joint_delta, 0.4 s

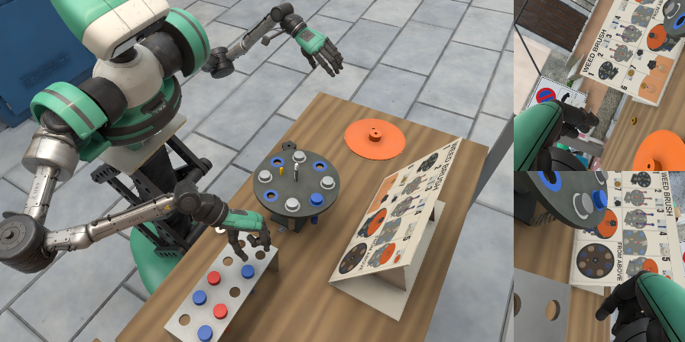R joints 77 64 -71 118 57 -55 -8, 545 -195 185, 41 -28 -87, 56 83 0, 24, tips 15 20 124, 15 75 126, 6 44 74, -10 40 66, -21 39 59. L joints -7 39 51 127 72 -77 -39, 419 450 253, 47 17 -87, -80 51 -33, 96, tips 15 12 123, 21 -106 124, 4 -106 125, -13 -107 122, -28 -104 102. Torso joints 244. Base. Camera 805 -538 966, -37 54 -76, 86 51 -5

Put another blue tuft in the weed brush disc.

R444541485503451558513501t500500500i500500499m500500500r500500500l500500500
